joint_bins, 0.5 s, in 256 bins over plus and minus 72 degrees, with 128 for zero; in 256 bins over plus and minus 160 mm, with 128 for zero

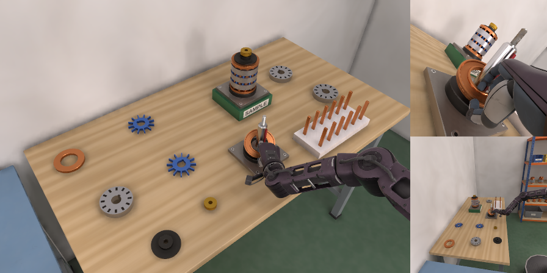R joints 73 29 -121 60 5 -61 133, 676 -299 43, 51 -27 -82, 64 -52 57, 9, tips 15 23 91, 15 52 93, 5 38 52, -8 36 47, -18 35 42. Torso joints 712. Base. Camera 200 287 891, 55 -42 -72, -61 -79 0

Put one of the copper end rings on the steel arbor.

127 127 129 125 128 129 129 0 127 122 132 127 133 133 128 128 128 128 128 128 128 128 128 128 128 128 128
